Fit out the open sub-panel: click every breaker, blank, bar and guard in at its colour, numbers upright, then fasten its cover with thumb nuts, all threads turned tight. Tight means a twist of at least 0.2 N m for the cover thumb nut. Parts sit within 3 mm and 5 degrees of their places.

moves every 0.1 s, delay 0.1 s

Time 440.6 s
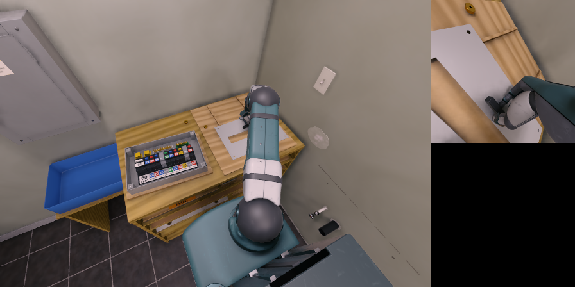C554 R551707441535591480461534585006t515531624i515562625m507544574e538593360 E476554

Rt501506499i501496499
Rt502519494i503485494m500500498
Rt503529489i505474488m500500497
Rt503531486i505472485
Ri505472486m500500497
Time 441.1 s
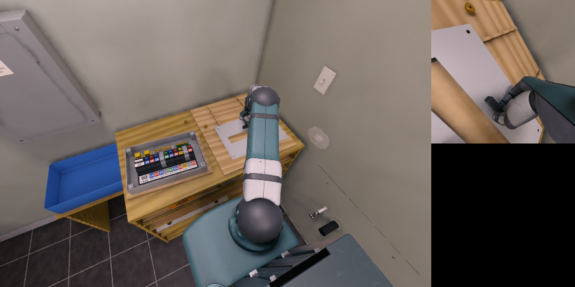C554 R551707441535591480461534585003t515533624i516559625m507544572e538593360 E476554

Rm500500497
Rt503530486m500500497
R500500500499500500500m500500497
hold
Rm500500497
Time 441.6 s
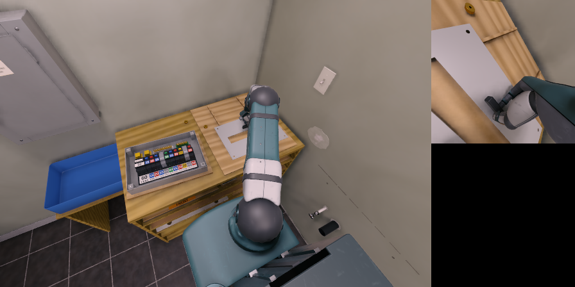C554 R551707441535591480461534585002t515534624i516558624m507544568e538593360 E476554

hold
Rm500500497
R502500499
hold
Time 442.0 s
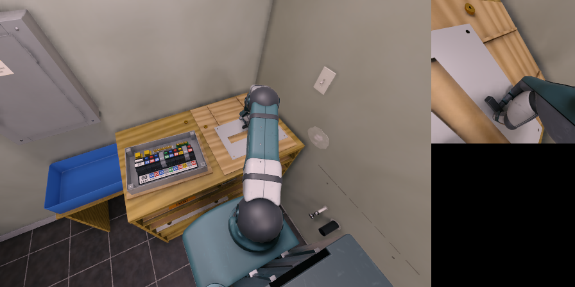C554 R551707441535591480461534585002t516534624i516558624m507544565e538593360 E476554

Rm500501498
R502500500
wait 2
R501494500
R501489499
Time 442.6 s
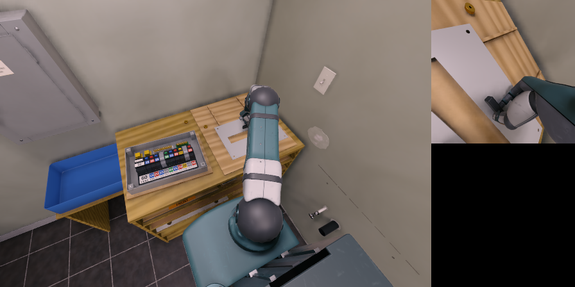C554 R551707441535591480461534585003t516534624i516558624m507545563e538593360 E476554

R501481500
R501477499
R501476500
R501481500
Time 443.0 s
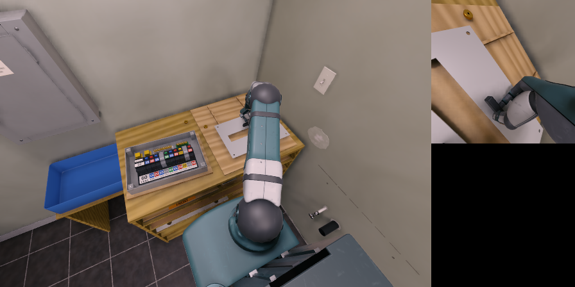C554 R551700441535591480461534586003t516534624i516558625m507545562e538588359 E476554

R501488500
hold
hold
hold
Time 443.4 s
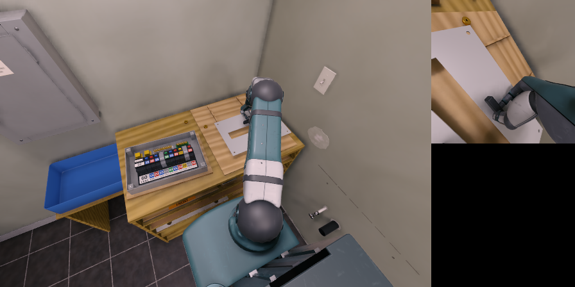C554 R551695441535591480461534585003t516534624i516558625m507545562e538585358 E476554

R501495500
R501490500
R501484500
R501480499
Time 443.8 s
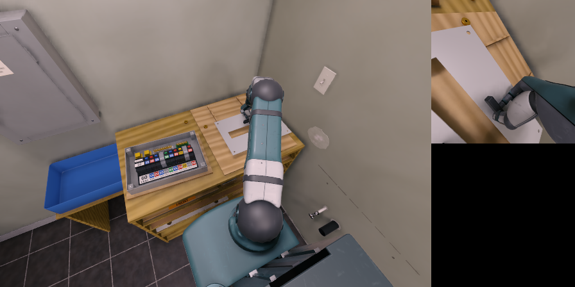C554 R551694441535591480461534585003t516534624i516558625m507545562e538584357 E476554

R501475499
R501470499
R501463500
R501458500
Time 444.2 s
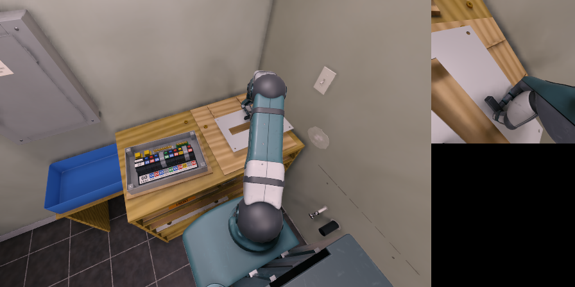C554 R551686441535591480461534585003t516534624i516558625m507545562e537577355 E476554

R500455500
R498455498
R489459494499501501500
R477467489498502502500
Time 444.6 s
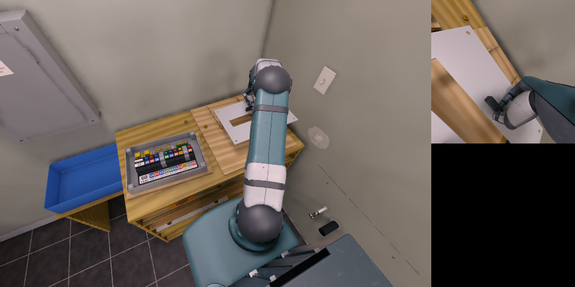C554 R551666441535591480461534585003t516534624i516558625m507545562e536568350 E476554

R464481483498504503500
R453492479499505504500
R445498476499505505500
R441499474498504505500
